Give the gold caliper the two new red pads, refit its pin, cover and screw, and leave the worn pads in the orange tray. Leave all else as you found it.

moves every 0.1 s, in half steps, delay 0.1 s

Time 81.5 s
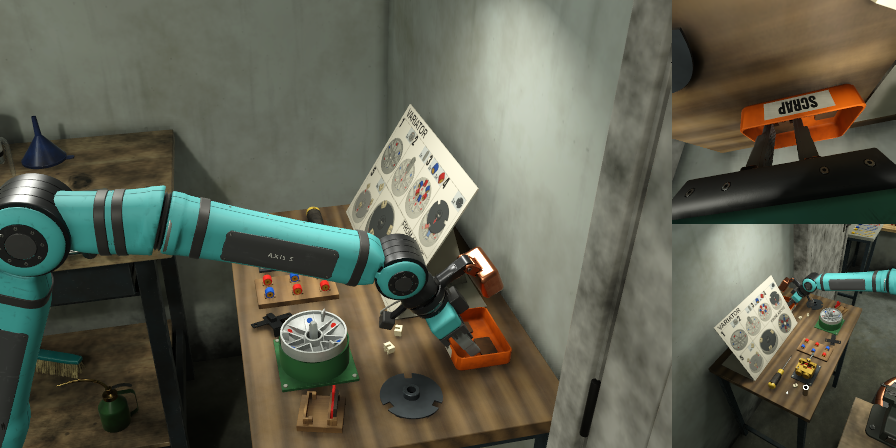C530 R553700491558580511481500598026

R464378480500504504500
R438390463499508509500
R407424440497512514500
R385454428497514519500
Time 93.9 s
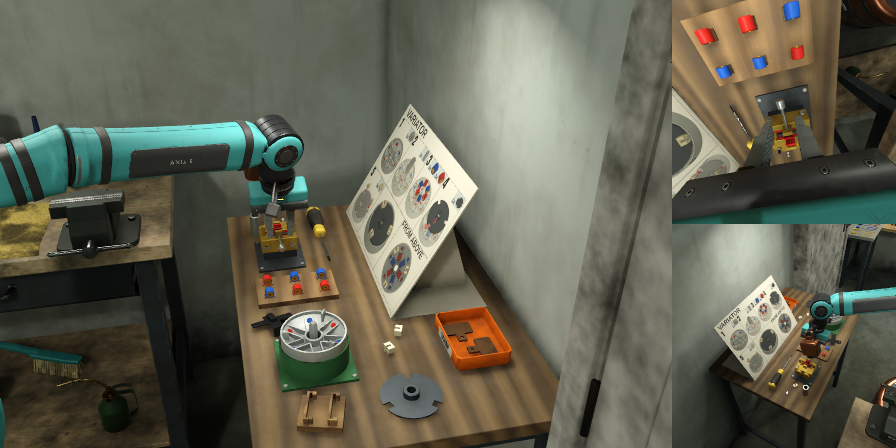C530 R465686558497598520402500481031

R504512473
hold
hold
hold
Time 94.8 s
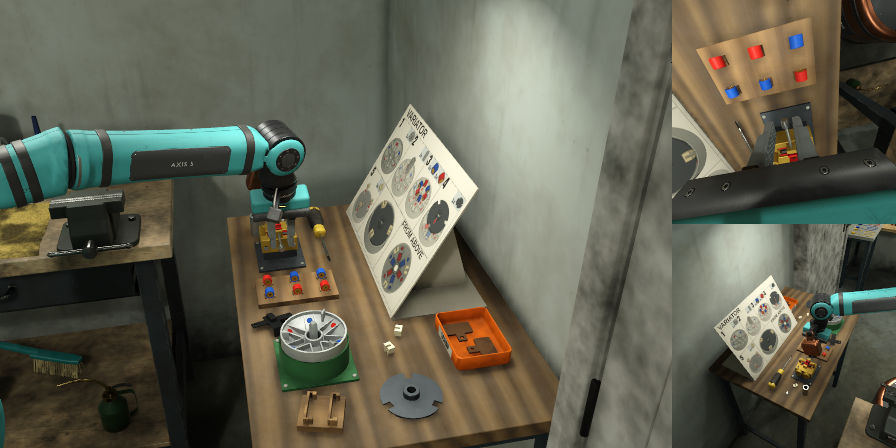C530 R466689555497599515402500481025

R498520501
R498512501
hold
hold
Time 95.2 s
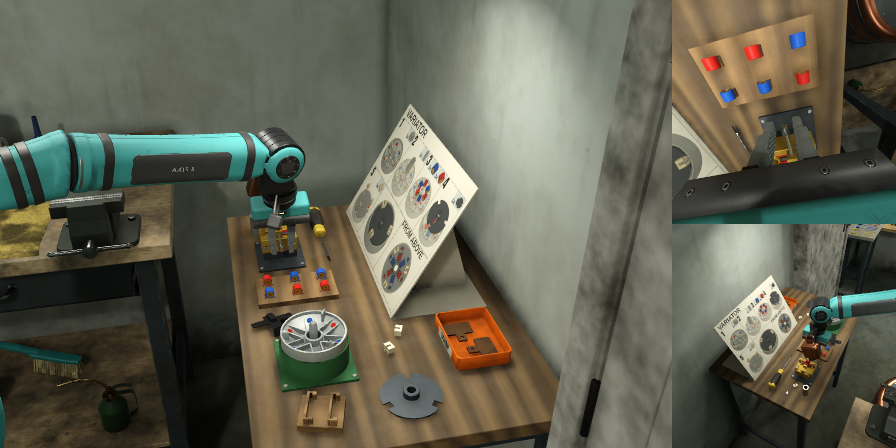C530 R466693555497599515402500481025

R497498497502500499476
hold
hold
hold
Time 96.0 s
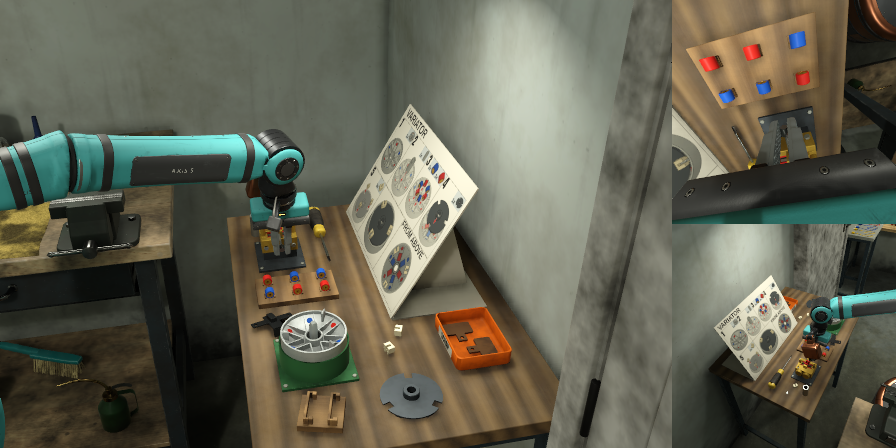C530 R466693555498599516402501481011

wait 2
R499496498496500500500
R499492498488500498500
R499488498480500497500
R499486498474500495500
R498486501476500494500
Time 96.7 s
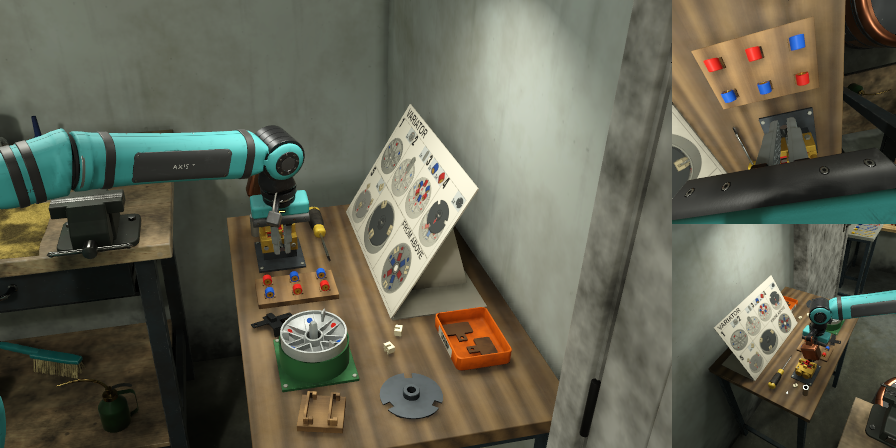C530 R466692555499600508402500481011

R498490505
R497492508
R496494512497500499500
R494496513
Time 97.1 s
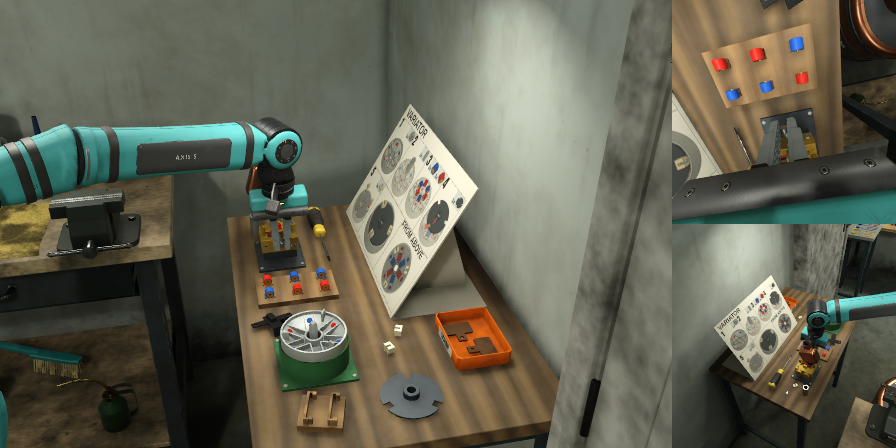C530 R466691556500600501402501481011

R495496515
R494498513
R494498513
R494498513
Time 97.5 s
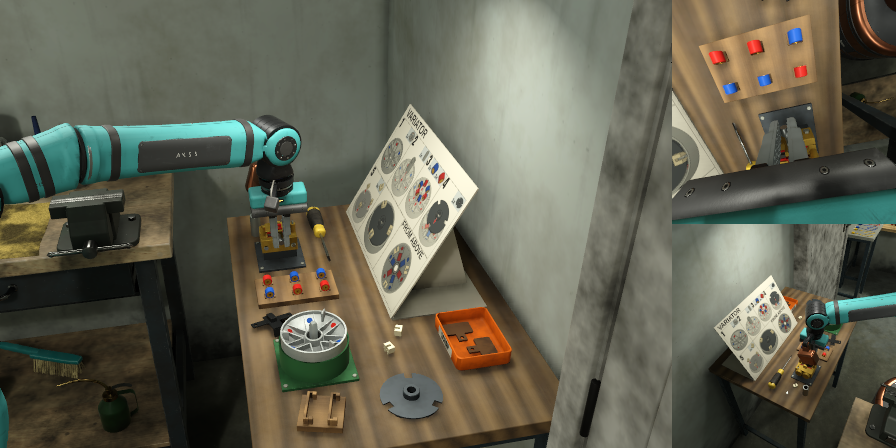C530 R465691559501600501402501481011

R495496515
R495496515
R495496515
R494496513
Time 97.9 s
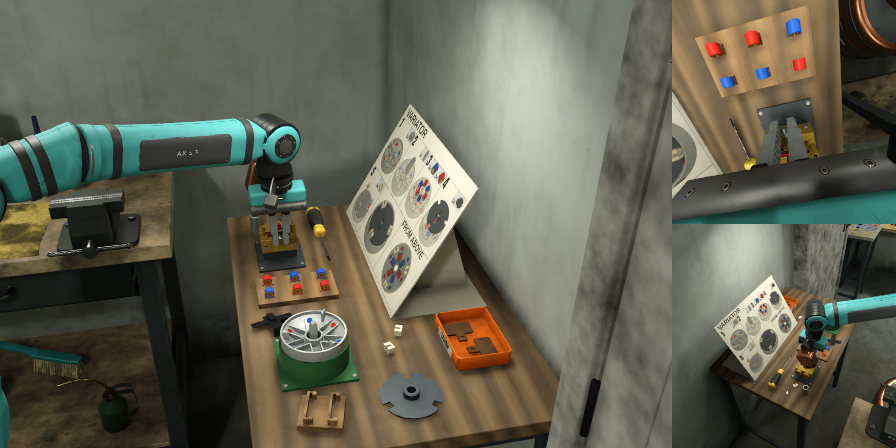C530 R465691561501600501402501481011

R494496513500500500500
R496496510
R496496510
hold
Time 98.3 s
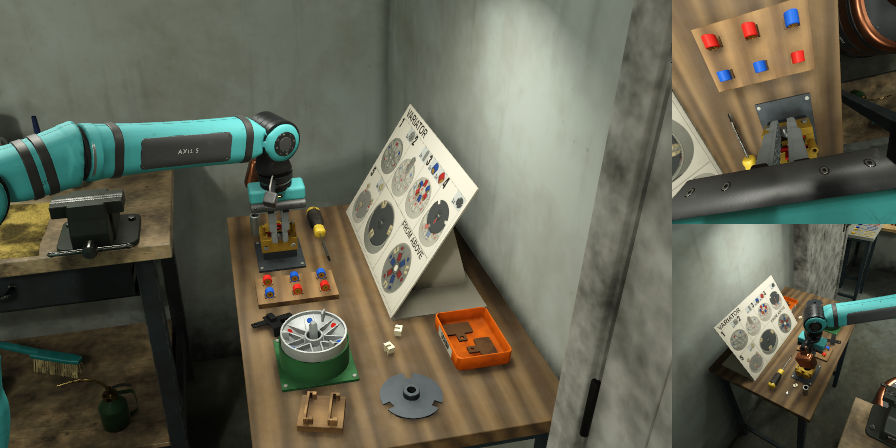C530 R464691563500600500402500481011

hold
hold
R497496499500500500515
hold
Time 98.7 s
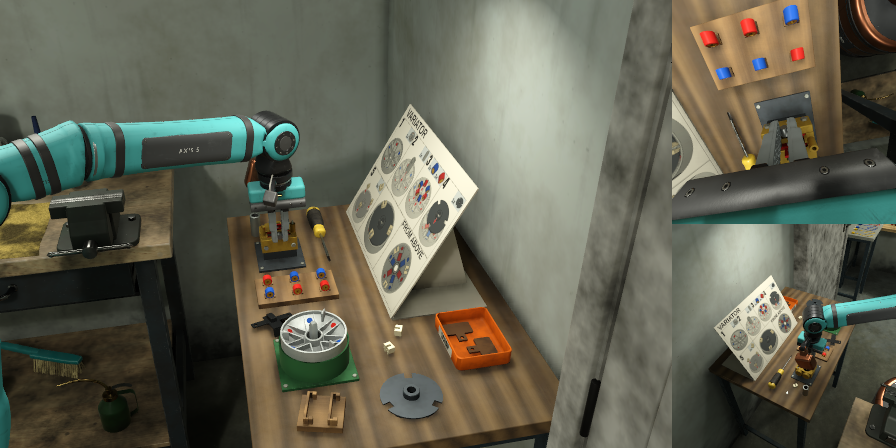C530 R464691564500600500402500481021

hold
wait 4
R497490499
R497480499
R497460499
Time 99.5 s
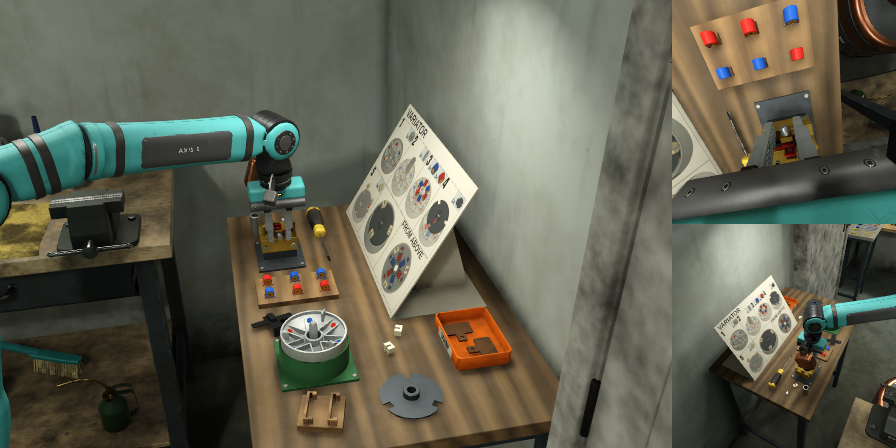C530 R464690564500600500402500481026

R498442494500500500506
R496430469496496500500
R495430439490490497500
R494448399485484495500
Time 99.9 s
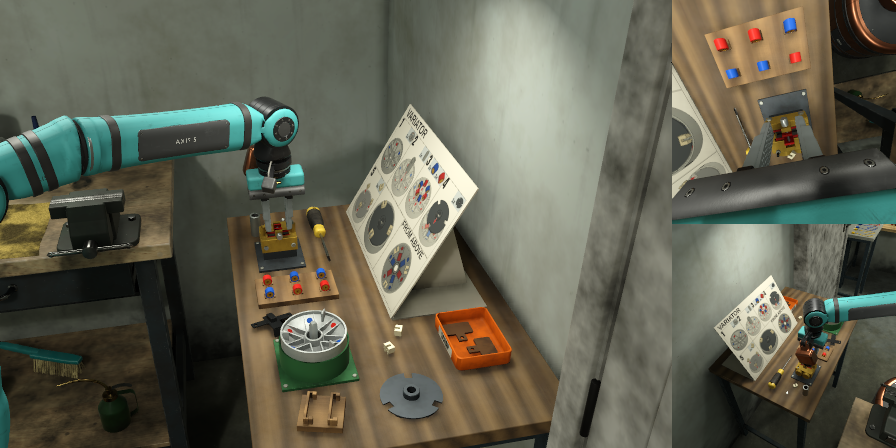C530 R464681561501600499402500479032

R493468371481480495500
R491486355478478494500
R490496347478478494500
R490500347477478492500
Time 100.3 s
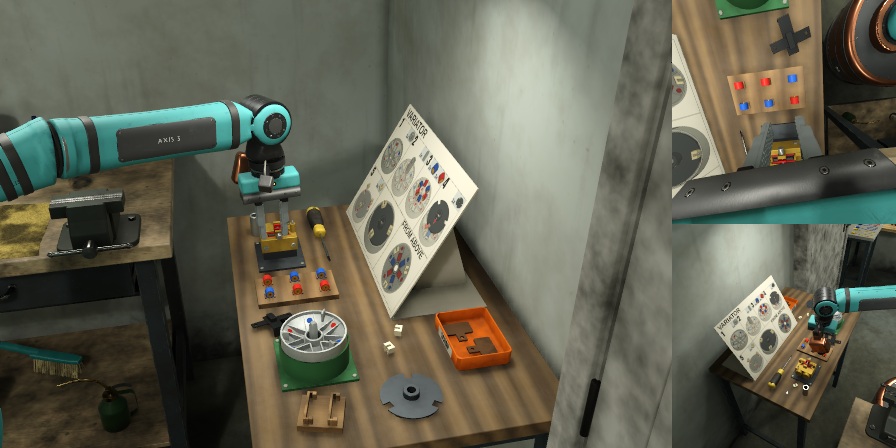C530 R463678540504599489405501468032

R492506350477478492500
R493526376480480493500
R494548405484486493500
R496568441490490496500
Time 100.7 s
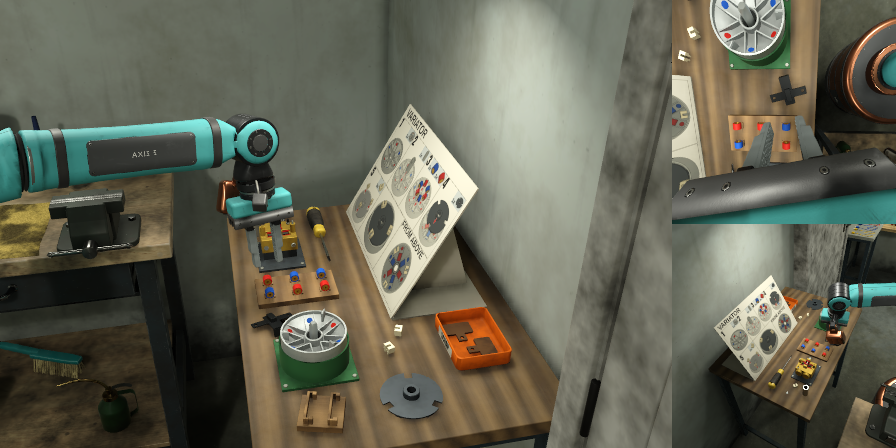C530 R462681520510597479409501458032

R498578468
R498574486
R498564494
R499540496
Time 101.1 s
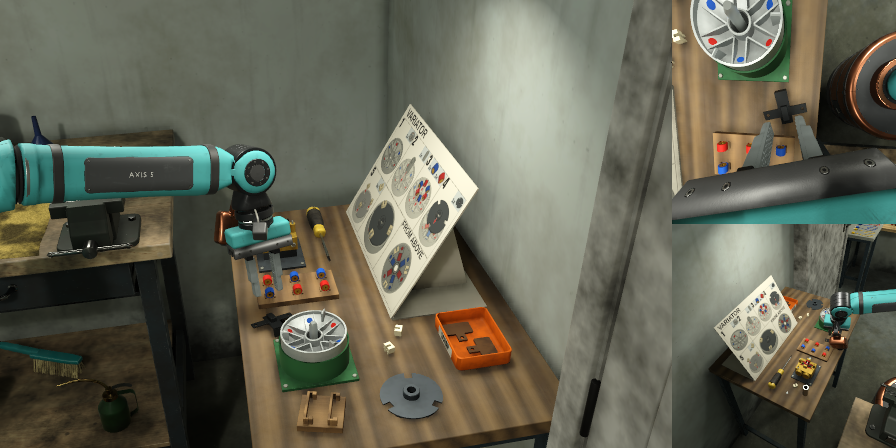C530 R462693516512597477410500456032

R497520499
hold
hold
hold
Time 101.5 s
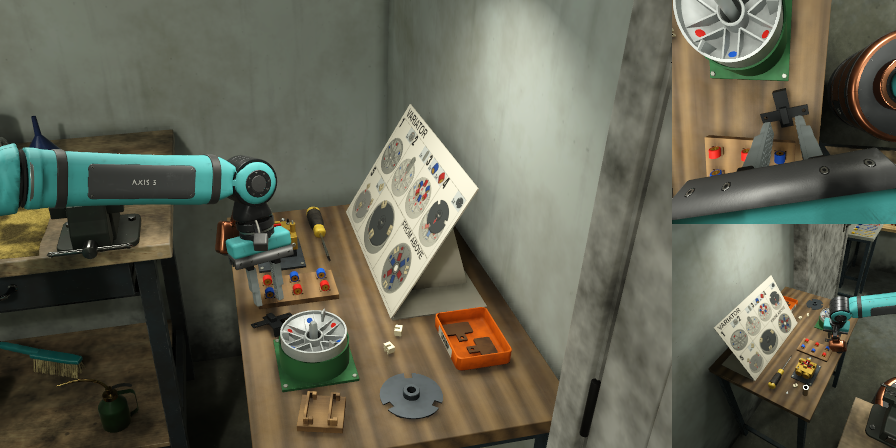C530 R462695516512597477410500456032

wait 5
R498510494500500500494
R501522491
R502532488501502502500
R502534488
R501530491
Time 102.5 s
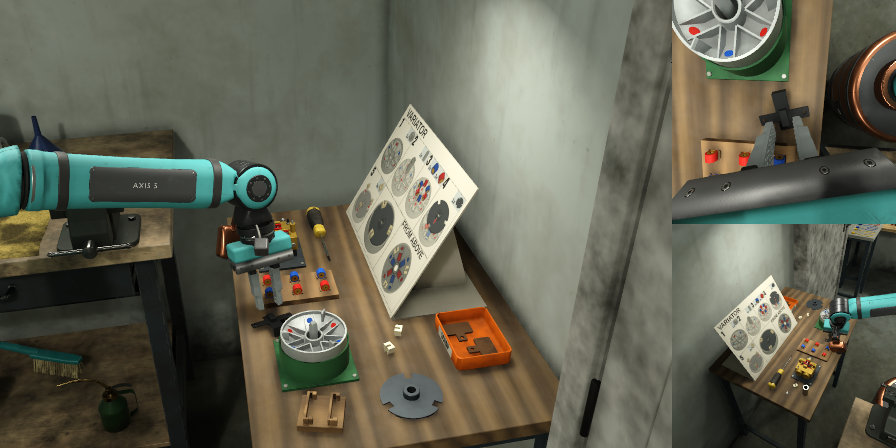C530 R462699515511597477410500456026

R501526491
R500518494
R500512494
hold
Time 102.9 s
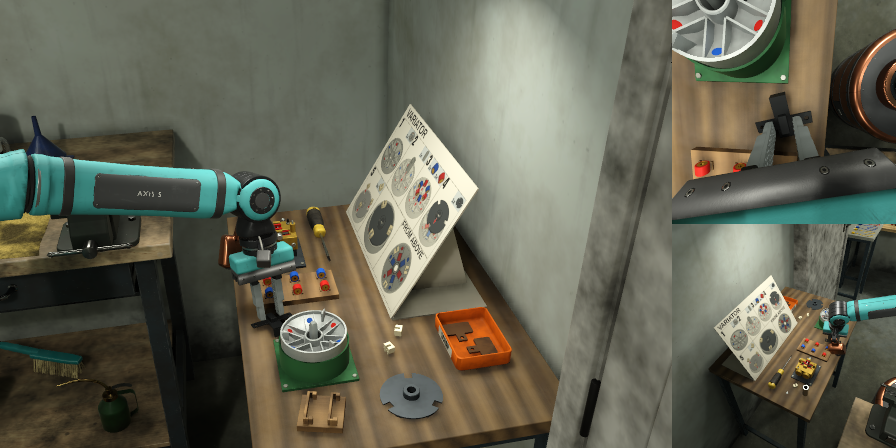C530 R463703514511597477410500457026

hold
hold
R497496499500500500474
hold
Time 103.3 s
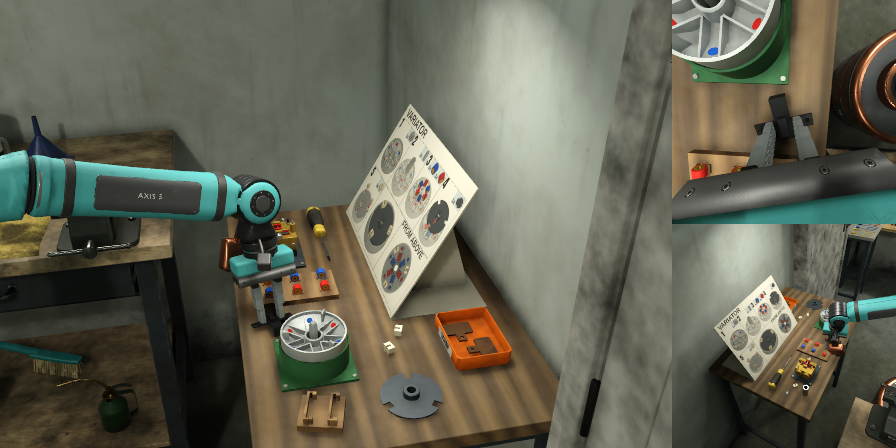C530 R463704514511597477410500457025

hold
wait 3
R499486498
R499472498
R499444498
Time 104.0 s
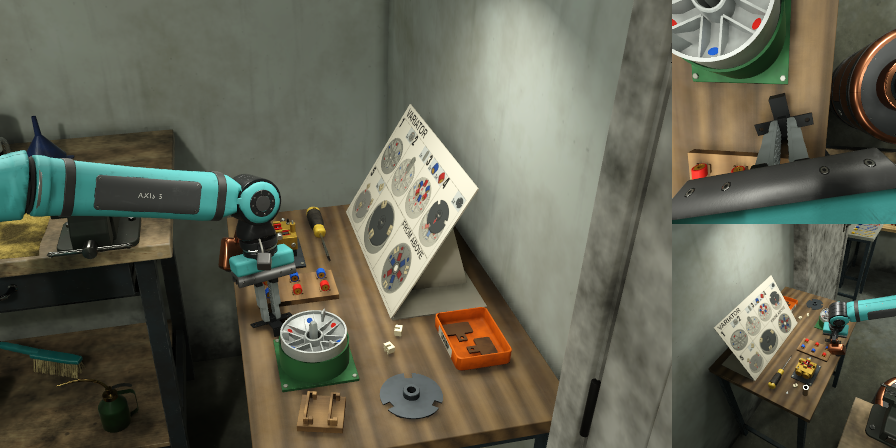C530 R463703514510597477410499457011

R497418499
R498388501
R498372512502502499500
R498384544505506502500
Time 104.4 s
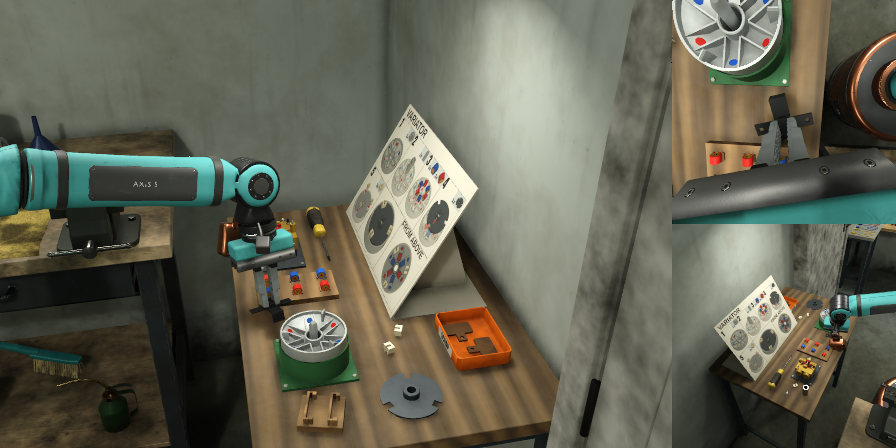C530 R463691514511597477410500457011

R497410583510510503500
R498446619513514506500
R497472642516518507500
R496488650518520508500
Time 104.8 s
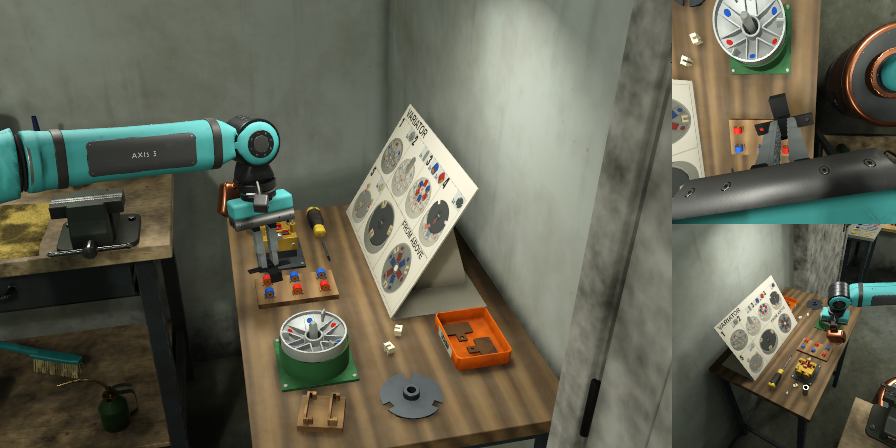C530 R463677526508598481408500462011

R496494655520520507500
R497496654520520507500
R497496652521520504500
R497498643519518505500
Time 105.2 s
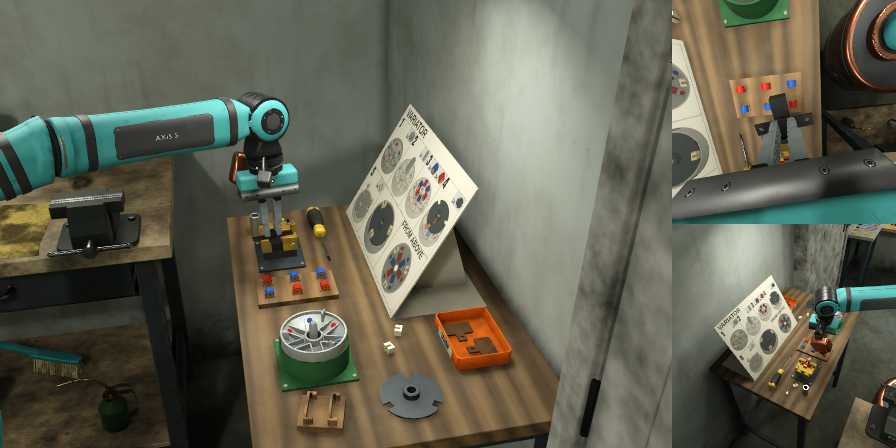C530 R463676550503599490404500472011

R498502628519516503500
R498512591514512503500
R499526556
R498532527
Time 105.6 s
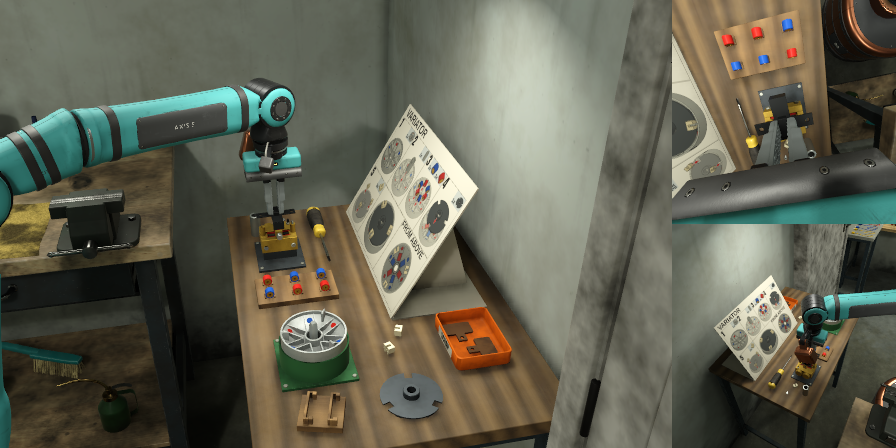C530 R463677569500600499402500480011

R497536510
R497528503
R498518501
hold
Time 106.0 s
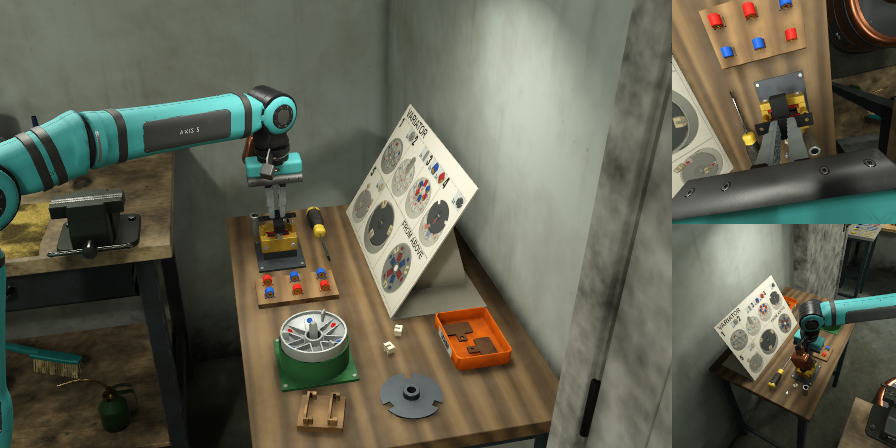C530 R463682572500600500402500481011

hold
hold
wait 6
R497502497501500502500
R497506497
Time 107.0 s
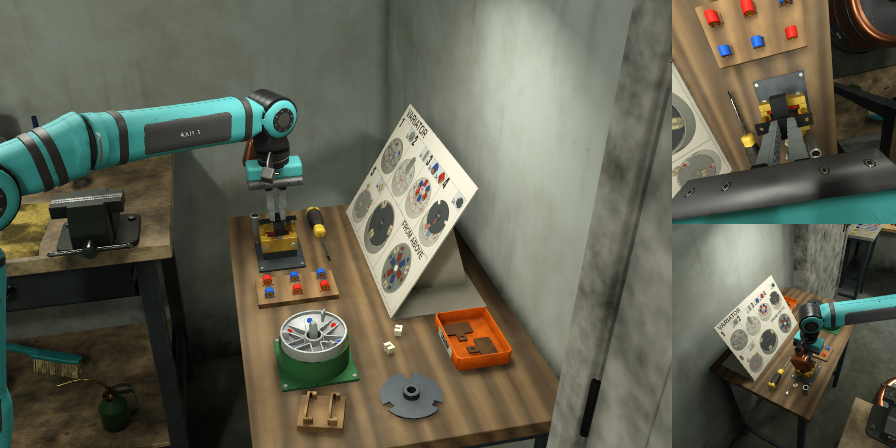C530 R463683572500600500402500481011

R497510497501502502500
R497512497
R497510499
hold
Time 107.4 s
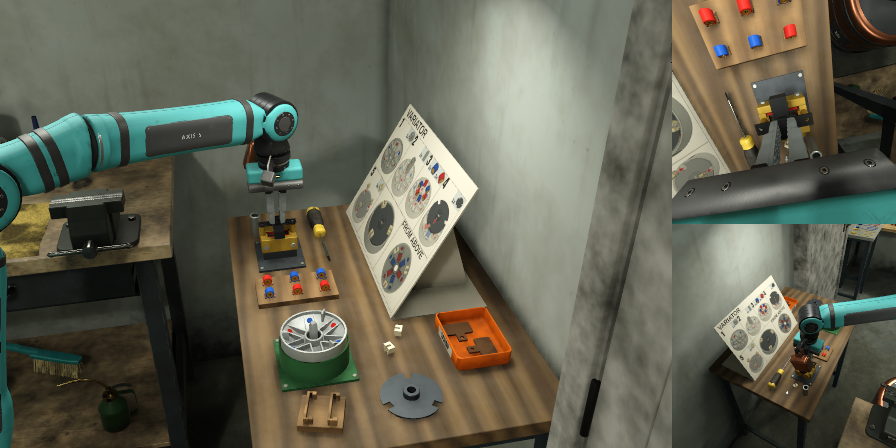C530 R462685572499600500402499482011

R499502498
R499500498502500499510
hold
R497498497
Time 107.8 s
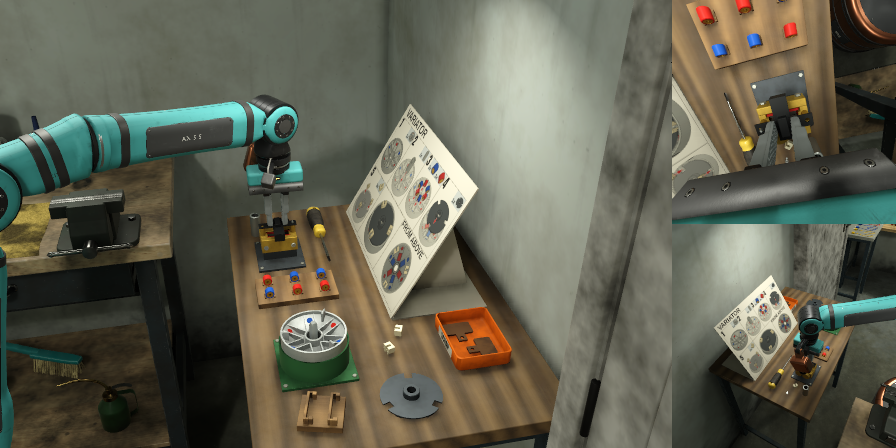C530 R463686572499600501402499482021

hold
hold
hold
hold
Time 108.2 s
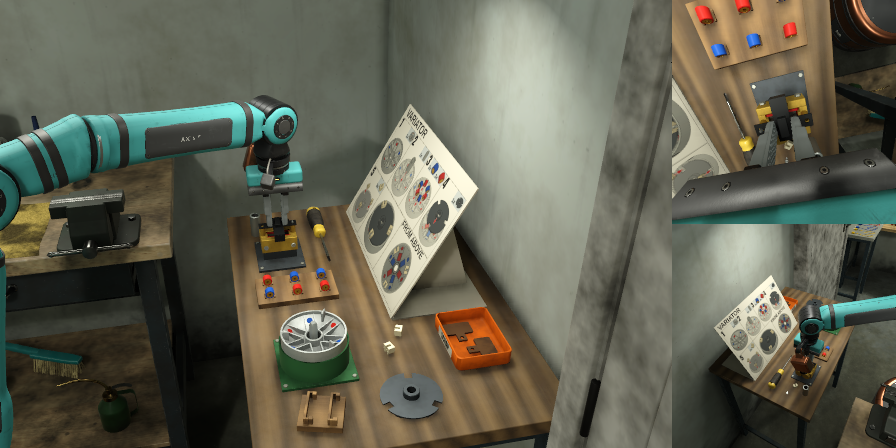C530 R462686572499600501402499482021

R499486498
R498474501500498500509
R499466513500488500500
R498466533500472500500
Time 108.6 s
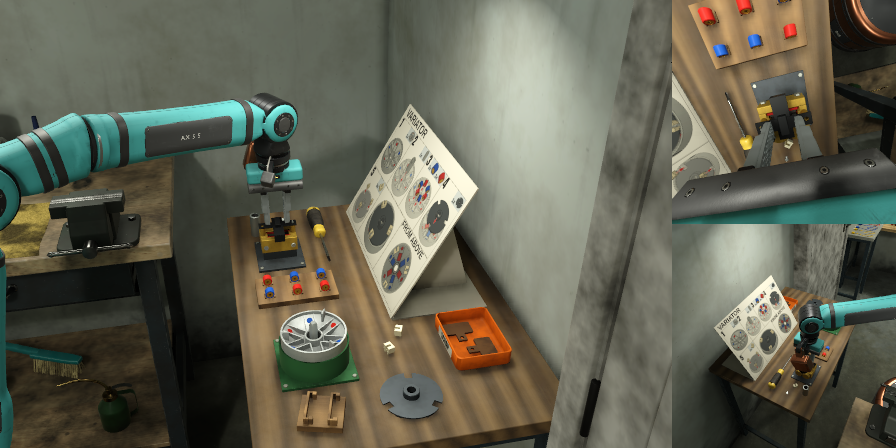C530 R462683572499600501402499480030

R498476570500446500500
R498486602499420498500
R498492630499402498500
R498500639499394498500
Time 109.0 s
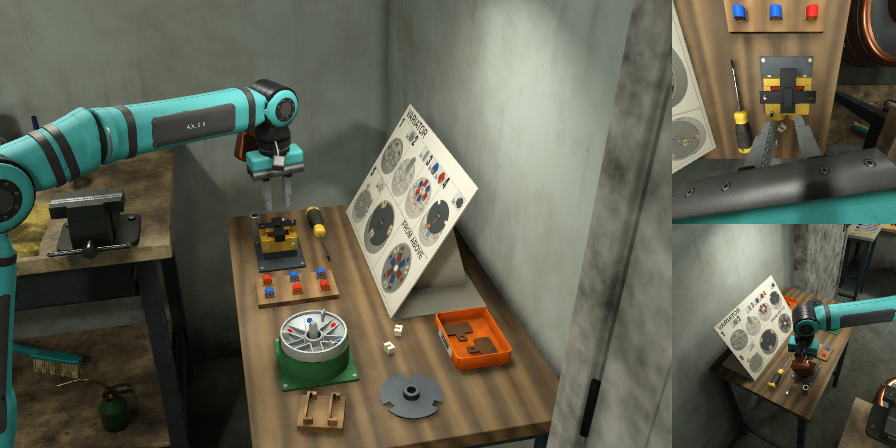C530 R463681585500600500415500447030

R497518631502400499500
R497542611502414499500
R496572577502442499500
R497592542502468499500
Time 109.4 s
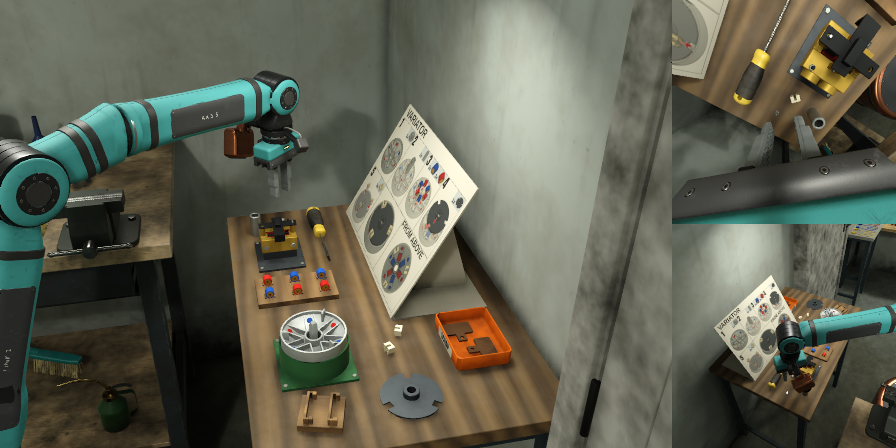C530 R463686604500600500450500413030

R498590516500486500500
R497572503
R497544499
hold
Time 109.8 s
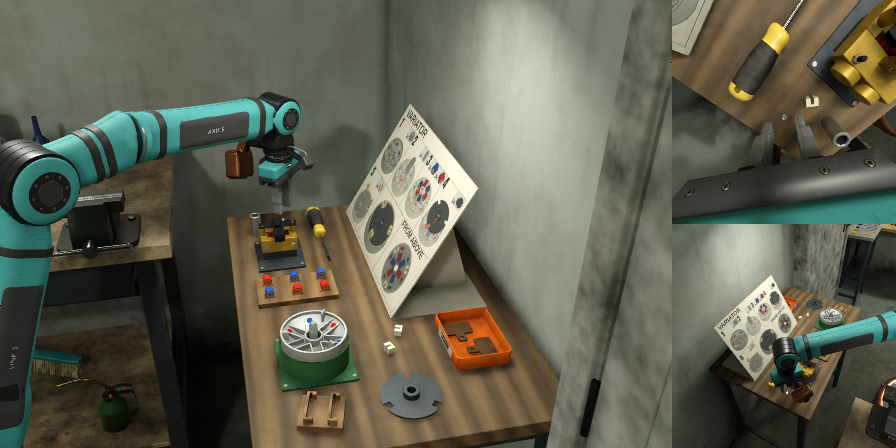C530 R462699607500600500456500410030

hold
hold
R499498498
hold
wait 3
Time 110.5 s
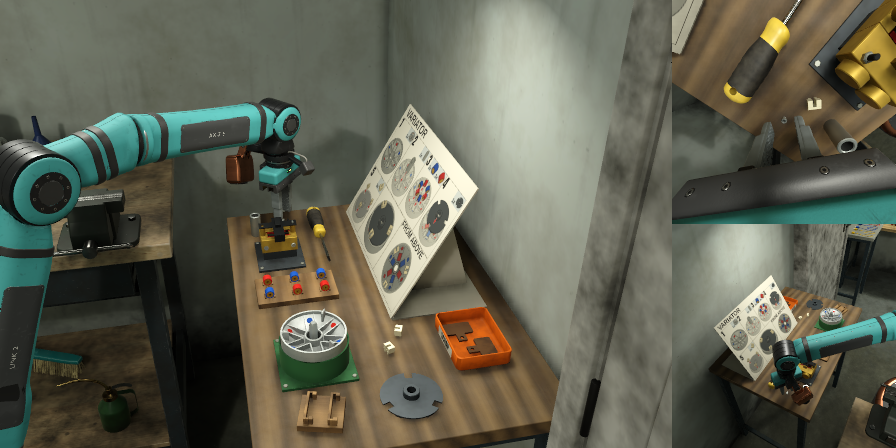C530 R462700607500600500456500410030

R499496496
hold
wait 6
R497506499502500499488
R496514501
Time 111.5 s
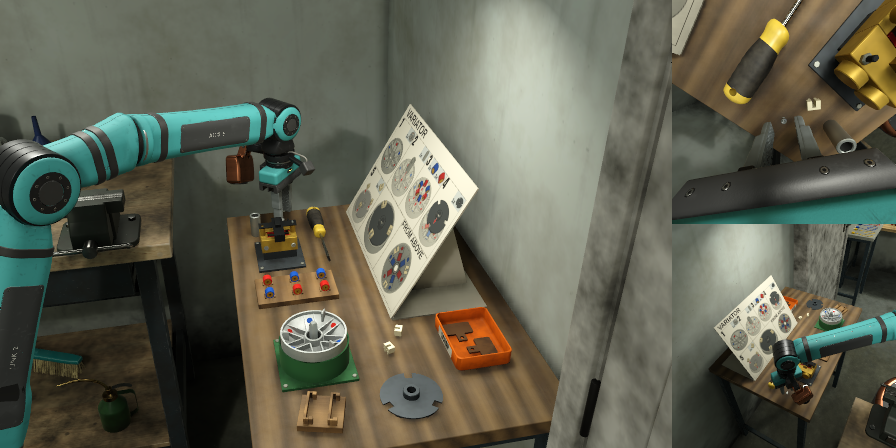C530 R462700606500600500456500410029

R496520501
R498520501500500500500
R497516499
R499510498
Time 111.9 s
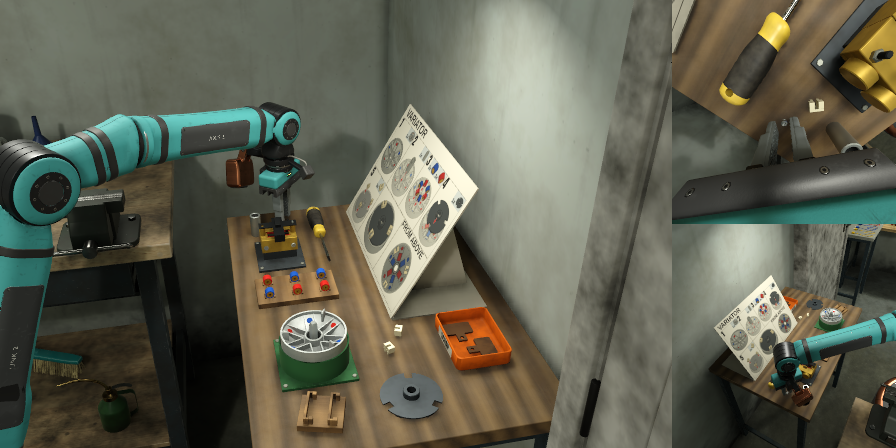C530 R462703607500600500456500410018

hold
hold
R497498499500500500482
hold
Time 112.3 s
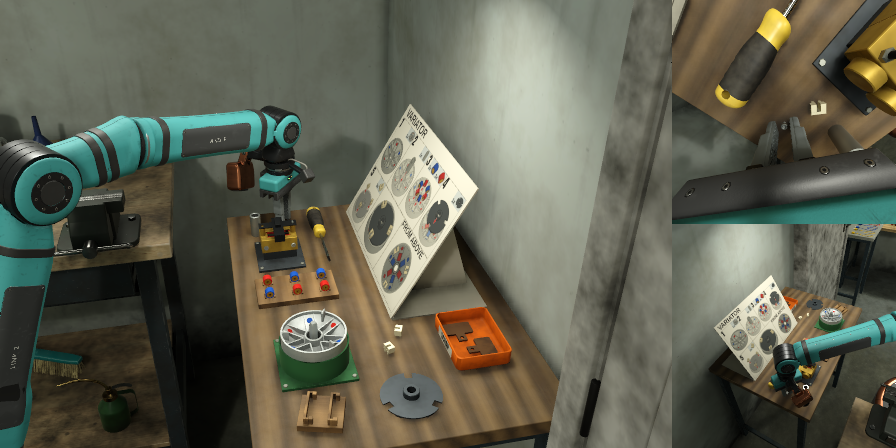C530 R462705607500600500456500410018

hold
hold
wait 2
R499484498
R499470498
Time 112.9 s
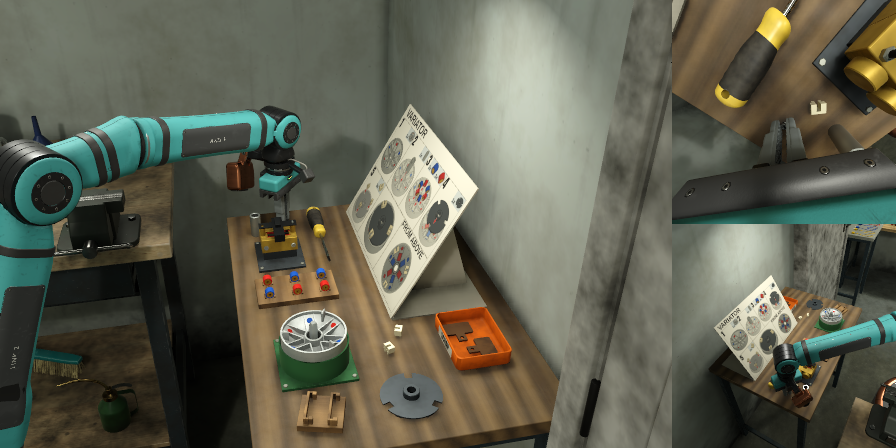C530 R462705607500600500456500410008

R499438496
R499410496
R496386491
R494380479500498500500
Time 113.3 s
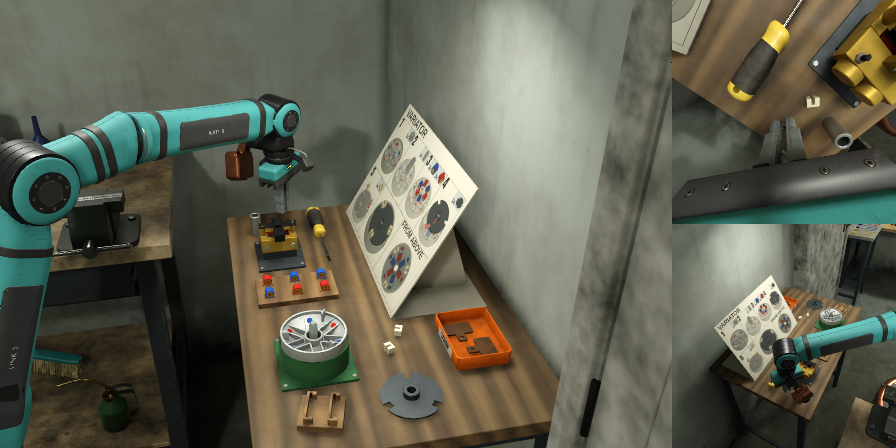C530 R462693607500600500456500410008

R487398447500496500500
R480428413500492500500
R473458386500490500500
R470480372500488500500
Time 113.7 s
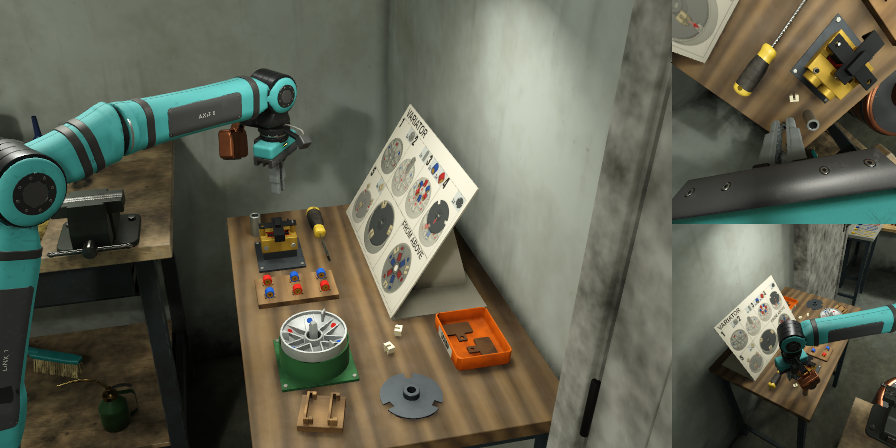C530 R460680596500600501459500409008

R469492370500486500500
R471498374500486500500
R475502394
R481508419499492498500
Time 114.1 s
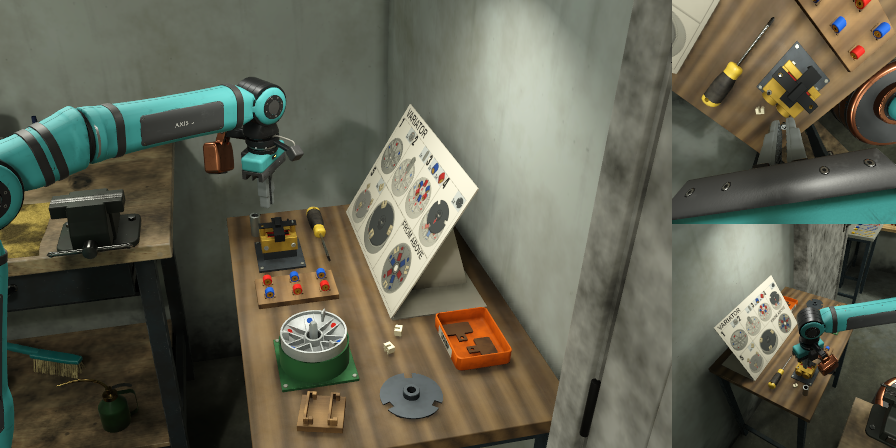C530 R456680577500600501465501406008

R488516449
R493520473
R495518487
R498512494
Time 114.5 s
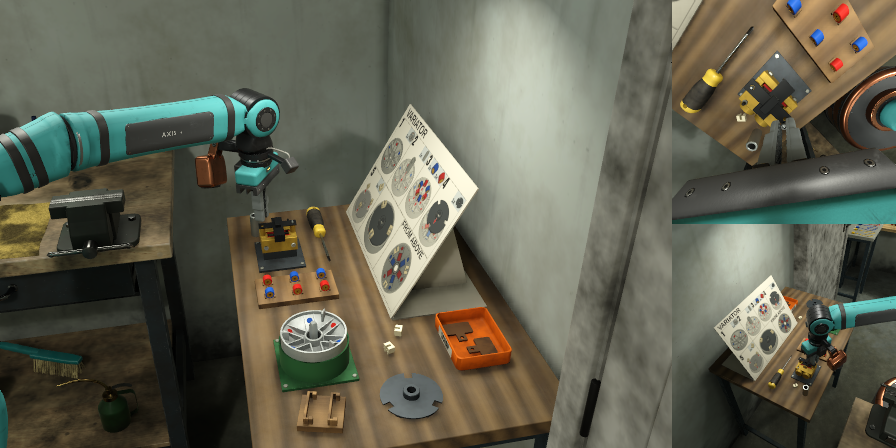C530 R455683570500600501467501406008

hold
hold
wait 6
R497500499
R497502499498500501500
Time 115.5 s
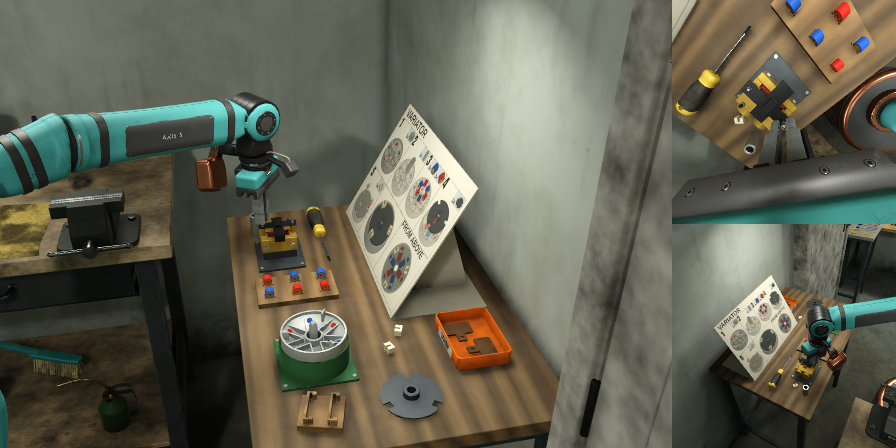C530 R455684570500600501467501406008

R497504499
R497504499
hold
hold
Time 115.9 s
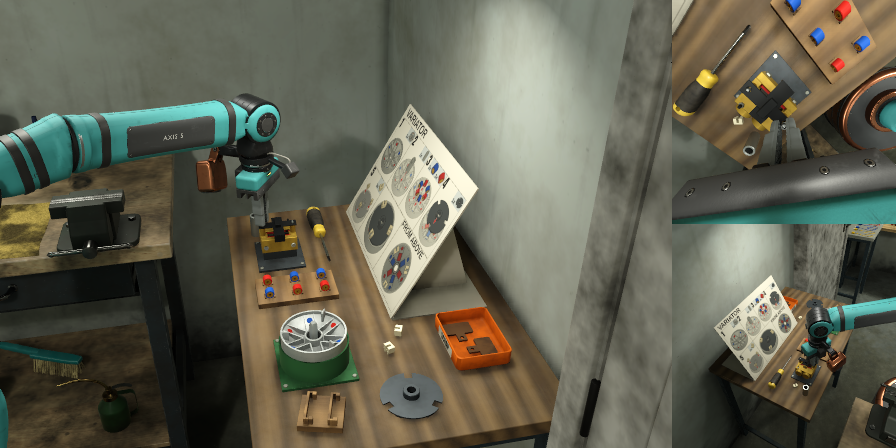C530 R455685570500600500467500406008

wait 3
R497500499
R497502499
R497504499
hold
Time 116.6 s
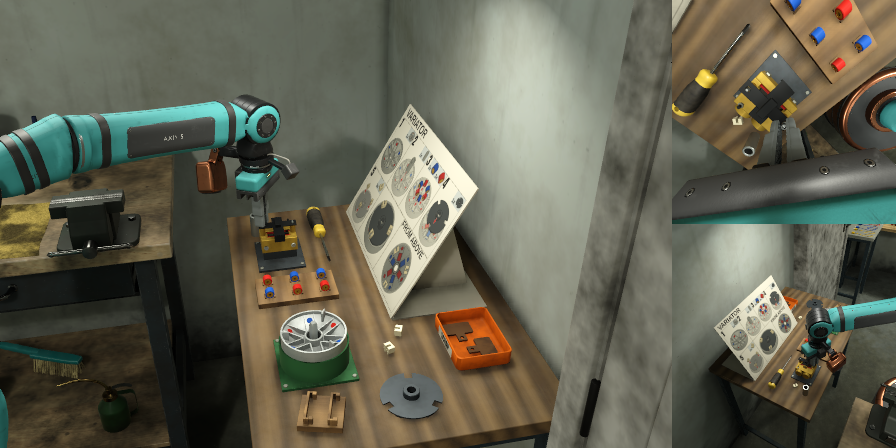C530 R454685570500600499467499406009

hold
hold
R499498498502546499500
R499498498502592499500
R499498498500632500500
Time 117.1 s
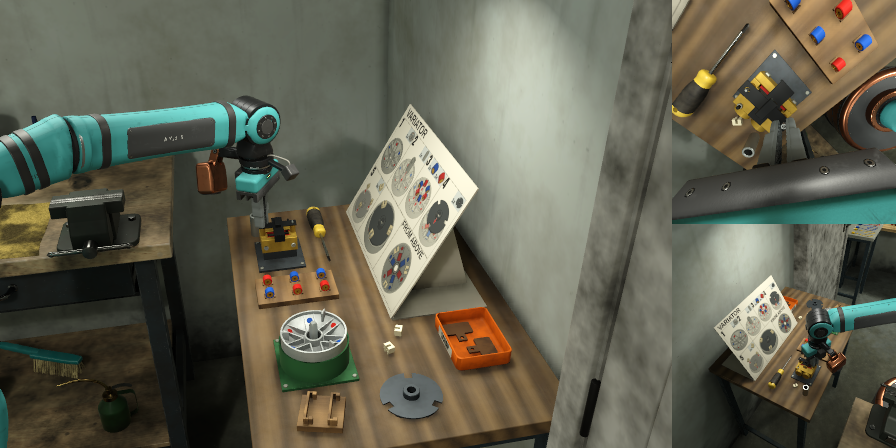C530 R454686570500600500458500409008

R499498498500646500500
R499498498500650500500
R499498498500652500500
R499498496500652500500
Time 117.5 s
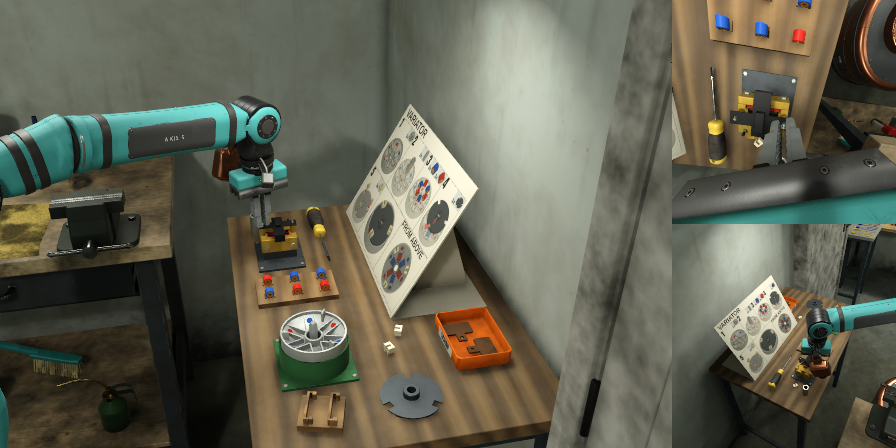C530 R455686570499600500406499465008

R499498496499654498500
R499498496499654498500
R497498497499654498500
R497498497499652498500
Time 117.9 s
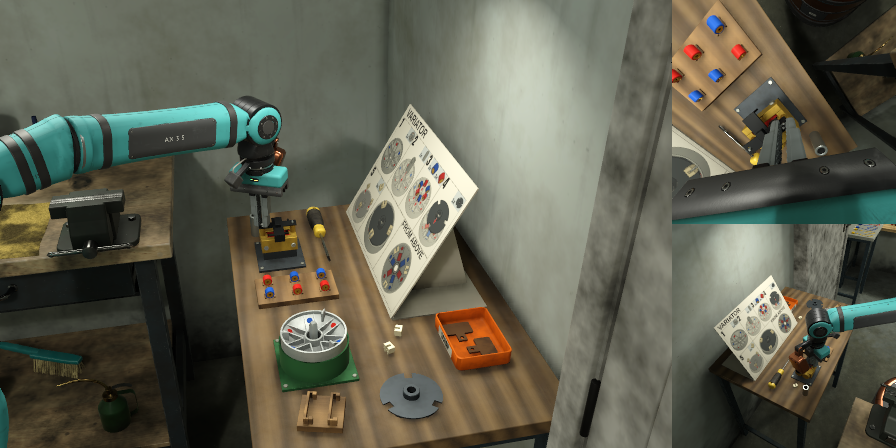C530 R455686570499600500411499545008

R497498497499652498500
R497498497498652501500
R497498497498652501500
R497498497498654501500
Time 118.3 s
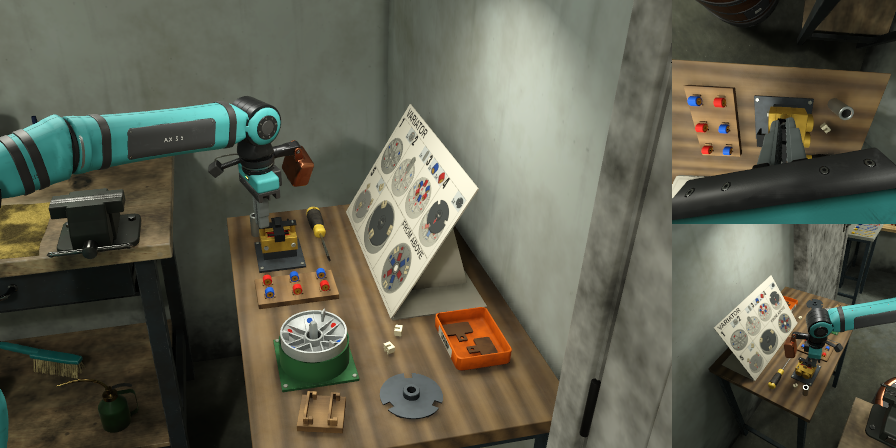C530 R455686570500600501473499596008

R497498497498654501500
R497498499498654501500
R497498499498652501500
R497498499498652501500
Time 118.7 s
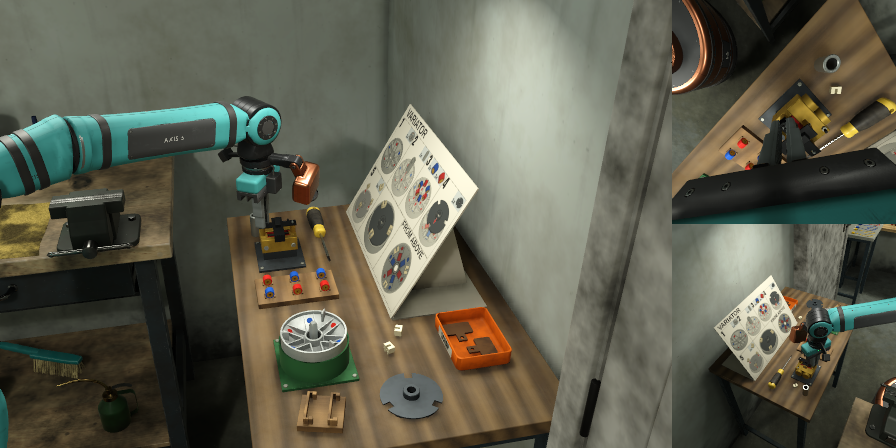C530 R455686570500600500553500585008

R497498499500652500500
R497498499500652500500
R497498499500652500500
R497498499500654500500
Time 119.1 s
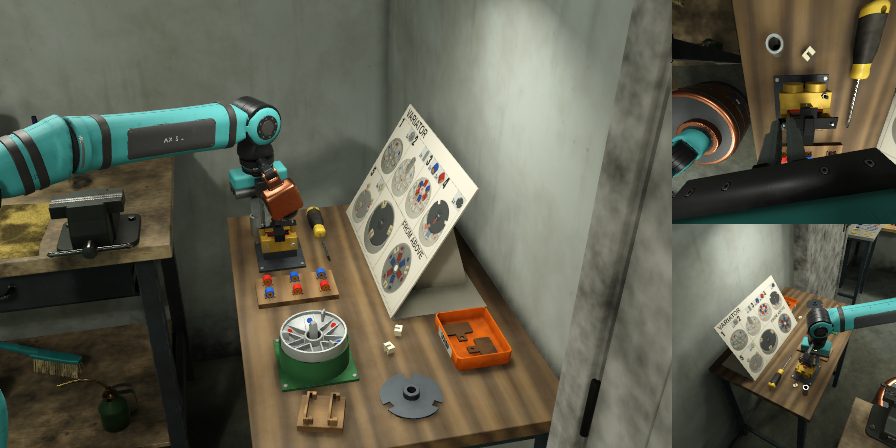C530 R455686570500600500598500518008

R497498499500646500510
R497498499500608500507
hold
hold
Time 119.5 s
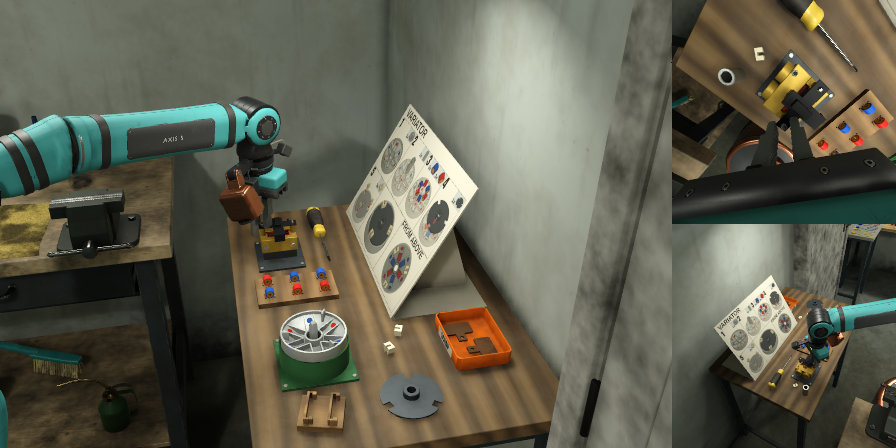C530 R455686570500600500586500448015

R497498499500500500500
R499498498500456500500
R499498498500410500500
R499496498500372500500
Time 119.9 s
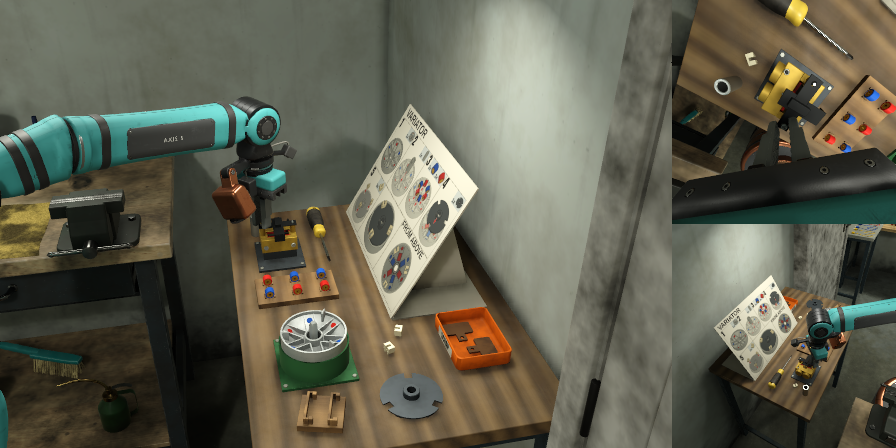C530 R455686570500600500588500452015

R497496499500354500500
R497496499500348500500
R497496499500346500500
R497496499502346499500
